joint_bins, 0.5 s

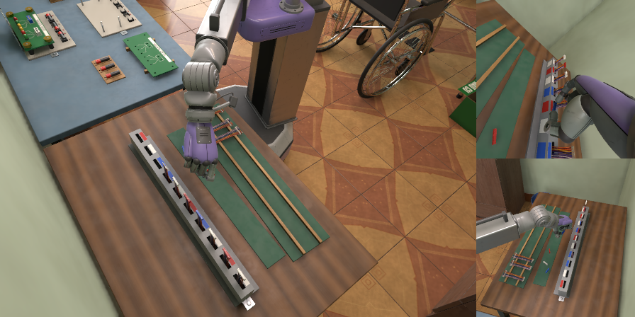R joints -54 90 200 11 -48 -34, 501 670 914, 22 3 -97, 18 98 7, 3, tips 18 30 104, 19 64 105, 7 32 70, -8 29 64, -17 31 56. Torso joints 607. Base. Camera 651 1084 1593, -30 -50 -81, -90 43 7

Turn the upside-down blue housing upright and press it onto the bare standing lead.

152 130 121 168 125 37 1 128 128 128 128 128 128 128 128 128 128 128 128 128 128 128 128 128 128 128
